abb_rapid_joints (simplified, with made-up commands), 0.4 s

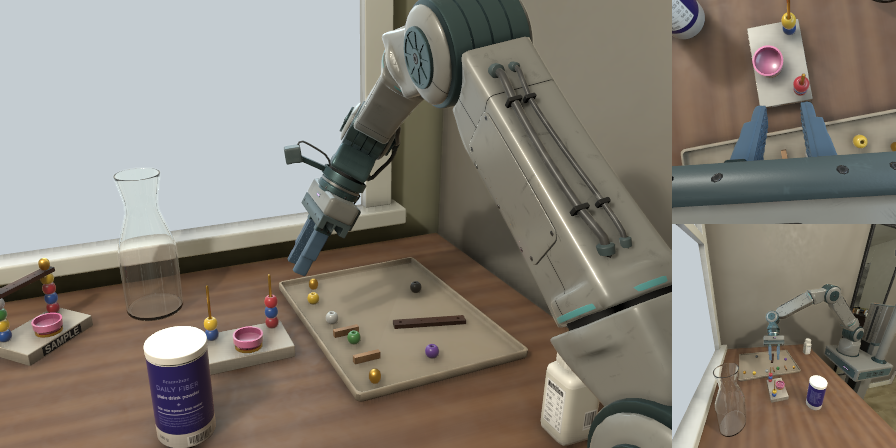R joints -9 42 -14 80 45 65 71, 666 113 140, 4 50 -86, 100 -8 0, 31. Torso joints 487. Base. Camera -185 346 541, 88 -30 -36, -33 -94 -2
MoveAbsJ [-8.9,42.3,-14.1,80.1,44.7,65.1,70.8], v10, fine, tool0;
g_MoveTo 30.6;
Set_torso [487.3];
Set_base [0.0,0.0,0.0];

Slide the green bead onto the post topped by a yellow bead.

MoveAbsJ [-5.4,47.2,-11.4,73.1,38.8,75.0,57.9], v80, fine, tool0;
